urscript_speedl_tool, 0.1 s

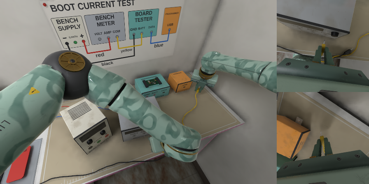R 338 500 503, 9 99 14, 88 -1 -48, 11. L 84 495 209, -11 91 40, 97 1 25, 11. Base. Head -5 46. Camera 1378, 0 72 70, 100 0 0

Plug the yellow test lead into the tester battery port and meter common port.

speedl(in_tool([0.000, 0.000, 0.000, 0.00, 0.00, 0.00]), a=5) # right
rq_move(254) # right
speedl(in_tool([0.018, 0.000, 0.027, 0.00, 0.00, 0.00]), a=5) # left
rq_move(255) # left
set_base([0.000, 0.000, 0.00])
set_head([0.00, 0.00])
